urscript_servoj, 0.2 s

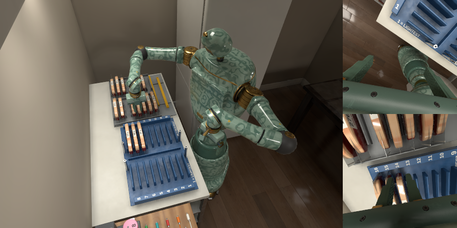R joints 97 46 -93 103 -123 106 -46, 474 -219 157, 0 0 -100, -94 35 0, 26. L joints 112 68 -90 131 145 -120 105, 343 276 245, 0 0 -100, 0 -100 0, 110. Torso joints 370. Base. Camera 863 689 1131, -40 -56 -72, -82 58 0
servoj([1.6944, 0.8024, -1.6203, 1.8005, -2.1496, 1.8582, -0.8045]) # right
rq_move(195) # right
servoj([1.9545, 1.1847, -1.5782, 2.2876, 2.5380, -2.0907, 1.8302]) # left
rq_move(0) # left
set_torso([0.370])
set_base([0.000, 0.000, 0.0000])

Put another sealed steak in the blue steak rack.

servoj([1.7076, 0.9572, -1.6376, 1.8958, -2.1468, 1.8585, -0.8641]) # right
servoj([1.9552, 1.1844, -1.5787, 2.2880, 2.5381, -2.0917, 1.8314]) # left
